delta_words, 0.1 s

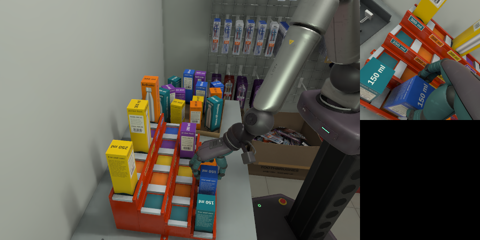R 91 572 503, 0 100 0, -99 0 13, 47, tips 15 13 124, 24 75 125, 6 75 125, -10 40 59, -21 40 53. Base. Camera 721, 1 59 81, 100 -1 0

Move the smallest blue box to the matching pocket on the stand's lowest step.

R right 0 close 15t501520497i499489498m500491497r500501498l500500499 B500500500
